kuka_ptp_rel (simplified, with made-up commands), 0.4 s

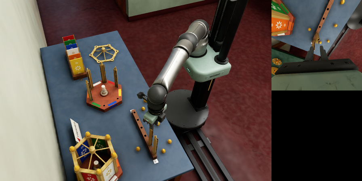R joints -46 61 -9 34 8 85 101, 557 489 240, 0 0 -100, -87 -50 0, 22. Torso joints 515. Camera 852 1023 1202, -23 -60 -76, -93 36 0

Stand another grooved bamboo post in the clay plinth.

PTP_REL {A1 -0.26, A2 0.67, A3 0.08, A4 3.71, A5 0.06, A6 -4.35, A7 -0.21}
